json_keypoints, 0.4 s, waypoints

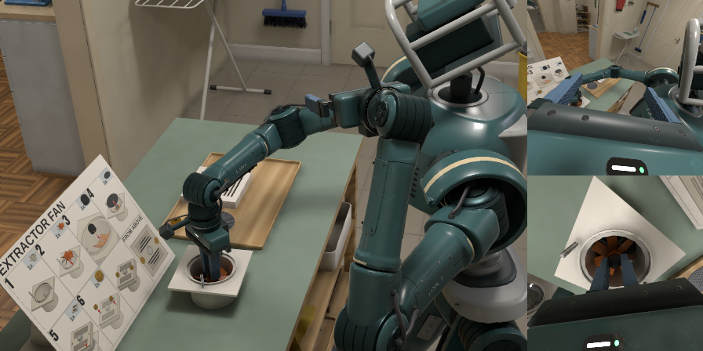R 519 -42 66, -1 0 -100, 55 -83 0, 20. L 255 148 561, 26 -93 -27, -96 -27 0, 110. Base. Camera 388 1225 1091, 0 -85 -53, -100 3 -5
{"right": {"points": [520.0, -42.3, 185.5, 507.5, -25.6, 65.7, 529.8, -59.3, 65.5]}, "left": {"points": [224.1, 259.7, 593.6, 192.1, 131.1, 560.9, 317.5, 165.7, 561.0]}, "base": [0.0, 0.0, 0.000]}

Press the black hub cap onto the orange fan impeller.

{"right": {"points": [519.8, -42.0, 186.7, 503.7, -19.8, 66.8, 533.7, -65.3, 66.7]}, "left": {"points": [223.7, 259.7, 593.5, 191.8, 131.1, 560.9, 317.1, 165.7, 561.0]}, "base": [-0.1, 0.1, 0.000]}
